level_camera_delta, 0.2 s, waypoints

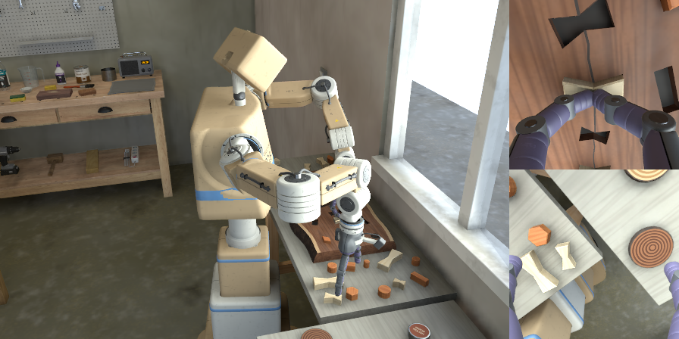R 222 829 1006, 0 100 0, -50 0 -86, 126, tips 0 -74 146, 0 74 147. L 286 930 1460, 1 100 0, 99 -1 12, 0, tips 0 5 144, 0 -6 145. Base. Camera 996, -2 45 89, 100 4 0

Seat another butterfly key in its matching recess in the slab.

R502500500t500500500i500500500 L498493503500499501501t500509501i500494500 B500500500
